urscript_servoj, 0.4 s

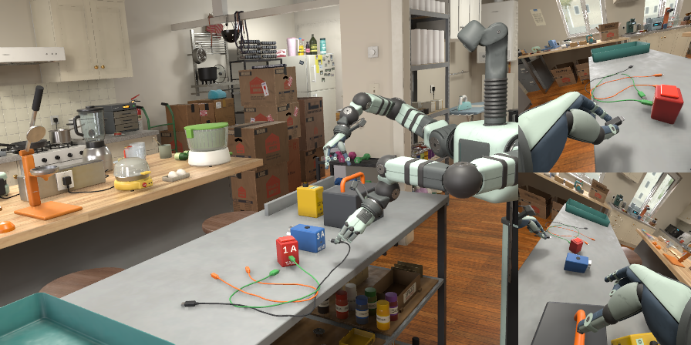R joints 169 71 32 115 56 -19 -40, 455 -302 229, -4 36 -93, 100 8 -1, 53, tips 12 -5 105, 12 84 105, 5 36 63, -9 34 55. L joints 87 16 94 89 85 55 43, 608 41 84, 49 -41 -77, -64 -77 0, 2, tips 14 -29 105, 13 -51 105, 5 -38 52, -8 -37 47. Torso joints 694. Base. Camera 1141 1308 573, -24 -95 -20, -96 25 -7
servoj([2.9446, 1.2421, 0.5628, 2.0033, 0.9803, -0.3338, -0.6971]) # right
rq_move(89) # right
set_thumb([0.012, -0.005, 0.105]) # right
set_index([0.012, 0.084, 0.105]) # right
set_middle([0.005, 0.036, 0.063]) # right
set_ring([-0.009, 0.034, 0.055]) # right
servoj([1.5137, 0.2709, 1.6451, 1.5609, 1.4750, 0.9602, 0.7492]) # left
rq_move(248) # left
set_thumb([0.014, -0.029, 0.105]) # left
set_index([0.013, -0.051, 0.105]) # left
set_middle([0.005, -0.038, 0.052]) # left
set_ring([-0.008, -0.037, 0.047]) # left
set_torso([0.694])
set_base([0.000, 0.000, 0.0000])

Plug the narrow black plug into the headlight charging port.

servoj([2.9365, 1.2335, 0.5651, 2.0025, 0.9727, -0.3331, -0.6914]) # right
rq_move(91) # right
set_index([0.013, 0.084, 0.105]) # right
set_middle([0.005, 0.036, 0.062]) # right
set_ring([-0.009, 0.033, 0.055]) # right
servoj([1.5123, 0.2759, 1.6450, 1.5594, 1.4654, 0.9587, 0.7394]) # left
rq_move(255) # left
set_thumb([0.015, -0.038, 0.102]) # left
set_index([0.014, -0.041, 0.102]) # left
set_base([-0.029, -0.033, 0.0414])
